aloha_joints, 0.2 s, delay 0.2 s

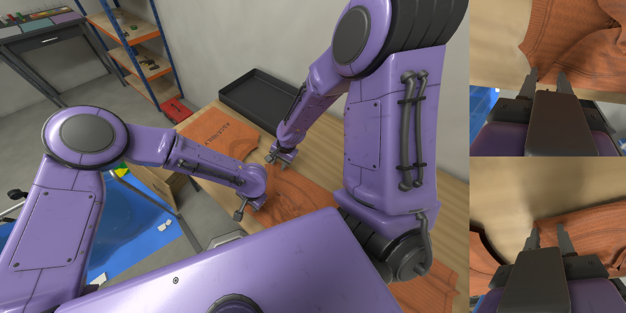R joints 141 2 -9 126 13 -20 46, 376 -309 829, -5 -2 -100, -84 -53 5, 37. L joints 112 -15 61 105 -56 -58 66, 252 -127 829, -6 -4 -100, -84 -54 7, 41. Torso joints 731. Base. Head -18 58. Camera 116 -22 1433, 50 -16 -85, -31 -95 0
[1.948, -0.266, 1.070, 1.834, -0.981, -1.012, 1.146, 0.44, 2.456, 0.040, -0.165, 2.199, 0.230, -0.351, 0.806, 0.39, 0.731, 0.000, 0.000, 0.000, -0.313, 1.014]

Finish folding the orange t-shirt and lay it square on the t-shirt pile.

[1.937, -0.274, 1.059, 1.824, -0.990, -1.005, 1.135, 0.40, 2.440, 0.044, -0.164, 2.194, 0.227, -0.336, 0.802, 0.39, 0.731, 0.000, 0.000, 0.000, -0.311, 1.015]
